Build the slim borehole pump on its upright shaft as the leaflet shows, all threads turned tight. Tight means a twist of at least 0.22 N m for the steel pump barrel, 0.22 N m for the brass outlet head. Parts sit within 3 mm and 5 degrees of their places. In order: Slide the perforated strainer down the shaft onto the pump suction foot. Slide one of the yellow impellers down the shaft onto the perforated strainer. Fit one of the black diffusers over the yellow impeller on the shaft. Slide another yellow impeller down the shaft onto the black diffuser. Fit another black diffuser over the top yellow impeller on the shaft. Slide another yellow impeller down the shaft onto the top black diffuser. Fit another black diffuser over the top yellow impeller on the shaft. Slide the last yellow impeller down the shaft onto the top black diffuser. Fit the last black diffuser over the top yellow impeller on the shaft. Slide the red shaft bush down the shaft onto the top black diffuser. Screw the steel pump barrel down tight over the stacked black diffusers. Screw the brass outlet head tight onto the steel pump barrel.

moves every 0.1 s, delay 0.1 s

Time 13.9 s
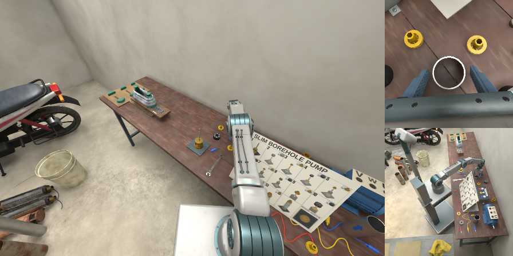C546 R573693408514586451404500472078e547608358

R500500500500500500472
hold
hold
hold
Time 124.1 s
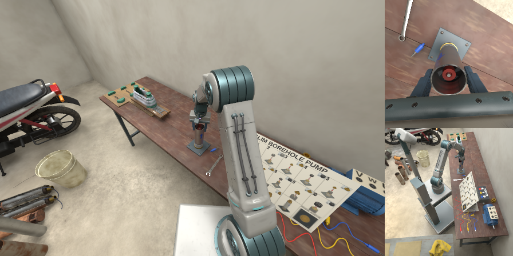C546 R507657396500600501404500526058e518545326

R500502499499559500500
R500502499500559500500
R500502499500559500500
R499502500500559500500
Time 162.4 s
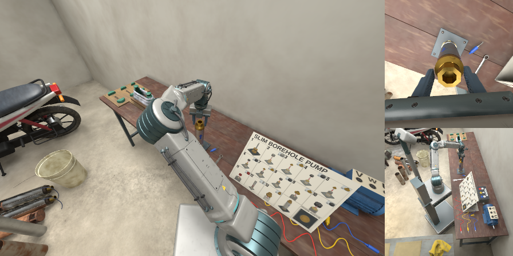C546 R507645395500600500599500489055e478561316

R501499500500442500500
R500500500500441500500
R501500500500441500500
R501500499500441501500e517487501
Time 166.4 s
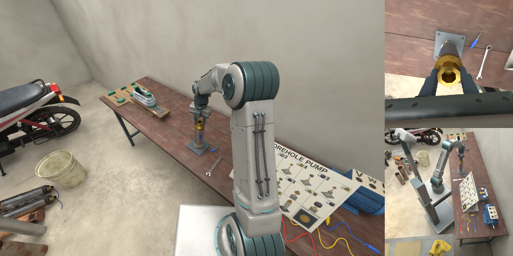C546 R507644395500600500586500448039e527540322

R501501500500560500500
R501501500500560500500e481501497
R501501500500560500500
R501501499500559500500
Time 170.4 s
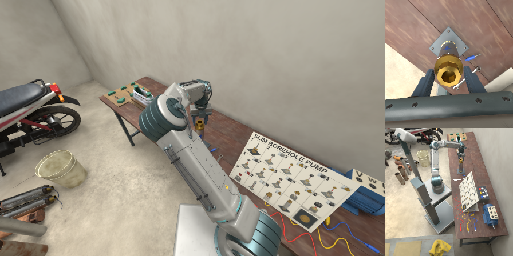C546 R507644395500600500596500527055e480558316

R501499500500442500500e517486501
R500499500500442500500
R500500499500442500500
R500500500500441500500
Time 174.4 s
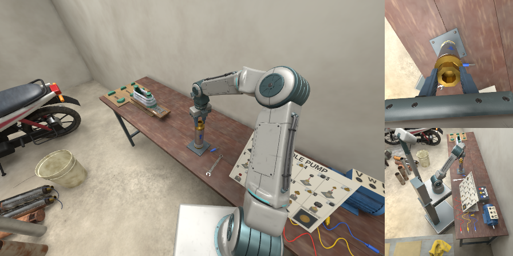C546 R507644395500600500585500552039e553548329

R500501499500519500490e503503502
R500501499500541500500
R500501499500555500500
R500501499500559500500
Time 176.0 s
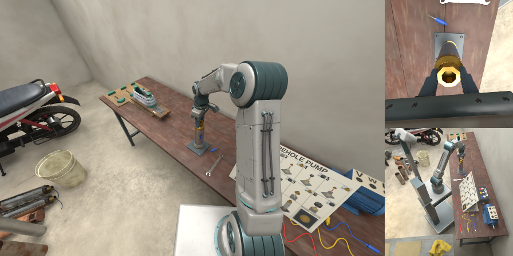C546 R507644395500600500438500421039e532541323

R500500499500558500500
R500499499500558500500
R500499499500559500500
R500499499500559500500
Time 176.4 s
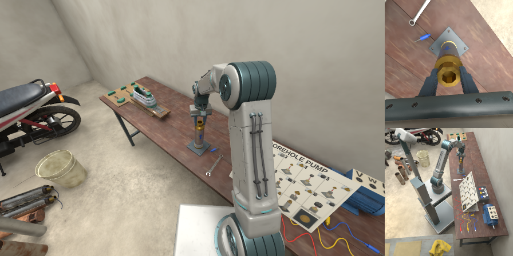C546 R507644395500600500400500493039e525540321

R500499499500559500500
R500499499500559500500
R500499499500559500500
R500499499500558500500
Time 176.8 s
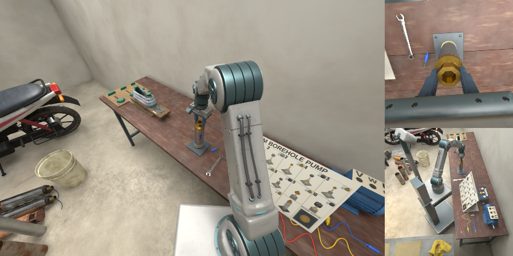C546 R507644395500600500428500570039e519540320

R500499499500558500500
R500499499500559500500
R500499499500559500500
R500499499500559500500
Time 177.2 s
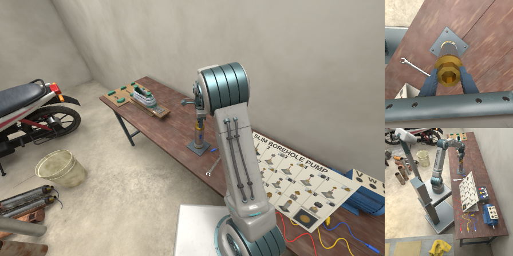C546 R507645395500600500503500600039e512541319

R500499499500559500500
R500499499500557500500
R500498500500546500500
R500498500500531500500
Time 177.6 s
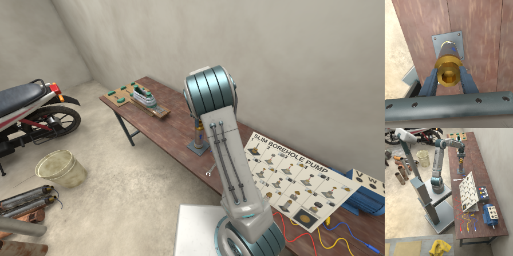C546 R507645395500600500576500565039e505543318

R500498500500517500500
hold
hold
R500498499500503500517
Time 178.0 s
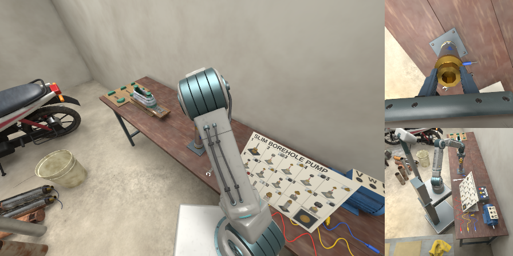C546 R507645395500600500591500542040e503544317

hold
hold
hold
hold
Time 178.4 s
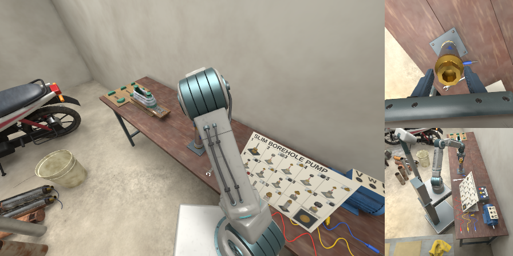C546 R507644395500600500591500540057e503544317

R500493500
R500483500
R501474500
R501470499
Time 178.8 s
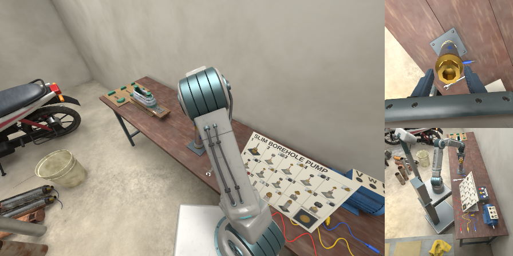C546 R507641395500600500592500540057e503543316

R500467500
R500468500
R500473500
R500479500
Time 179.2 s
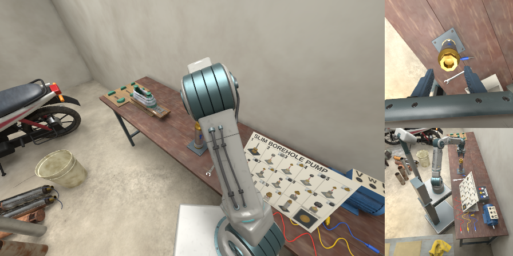C546 R507627395500600501592500540057e506538311

R500488500
R500495500
hold
hold
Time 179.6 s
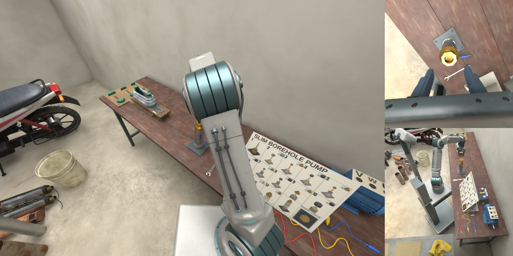C546 R507622395500600500592500540057e506538311

hold
hold
hold
hold
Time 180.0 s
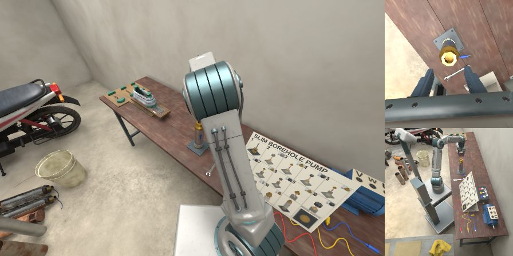C546 R507622395500600500592500540057e506538311

hold
hold
hold
hold
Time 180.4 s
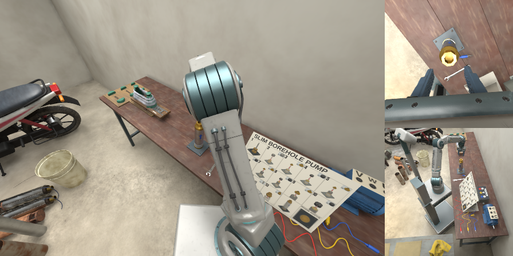C546 R507622395500600500592500540057e506538311

done
